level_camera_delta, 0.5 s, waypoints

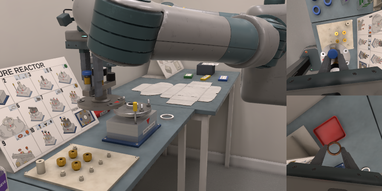R -182 317 1175, 1 100 -1, 90 -1 44, 56. L -141 197 762, 0 100 0, -91 0 41, 22. Base. Camera 414, 0 27 96, 100 2 0

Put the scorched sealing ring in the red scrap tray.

R452550532502525502490 L501496500501500499479 B500500500
